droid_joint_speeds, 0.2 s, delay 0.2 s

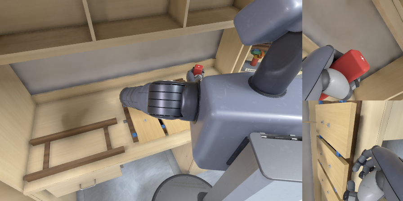R joints 26 38 -117 113 107 61 56, 242 12 855, 32 94 12, 72 -16 -68, 10, tips 18 29 106, 18 65 108, 6 43 74, -10 40 66, -22 39 59. L joints 44 32 -87 112 134 74 5, 548 22 1036, 71 -70 0, -70 -71 -1, 0, tips 19 -41 119, 21 -58 123, 4 -54 121, -12 -58 121, -28 -71 109. Torso joints 772. Base. Camera -271 243 1624, 69 5 -72, 8 -100 1

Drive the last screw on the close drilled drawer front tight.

[0.00, -0.01, 0.00, -0.01, 0.01, 0.00, 0.00, 0.90, 0.000, 0.000, 0.000, 0.000, 0.000, 0.000, 0.000, 0.000, 0.000, 0.000, 0.000, 0.000, 0.000, 0.000, 0.000, 0.00, 0.02, -0.01, -0.02, 0.00, -0.03, 0.04, 1.00, 0.000, 0.000, 0.000, 0.000, 0.000, 0.000, 0.000, 0.000, 0.000, 0.000, 0.000, 0.000, 0.000, 0.000, 0.000, 0.002, 0.000, 0.000, 0.00]
